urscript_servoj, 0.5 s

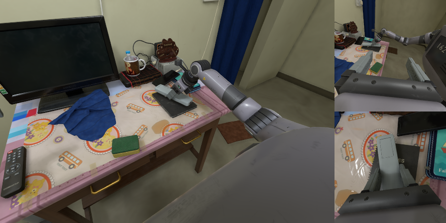R joints 42 39 -21 73 -126 71 -15, 619 -380 53, 56 20 -81, 34 -94 1, 51. L joints 40 47 -20 116 120 -64 142, 398 121 302, 5 -98 -19, -100 -6 2, 94. Torso joints 299. Camera 130 -44 470, 63 -39 -67, -52 -85 0
servoj([0.7374, 0.6826, -0.3736, 1.2808, -2.2047, 1.2350, -0.2599]) # right
rq_move(116) # right
servoj([0.7042, 0.8211, -0.3425, 2.0198, 2.0998, -1.1255, 2.4765]) # left
rq_move(0) # left
set_torso([0.299])

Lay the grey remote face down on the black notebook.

servoj([0.7120, 0.6718, -0.3814, 1.2593, -2.2081, 1.1884, -0.2796]) # right
rq_move(48) # right
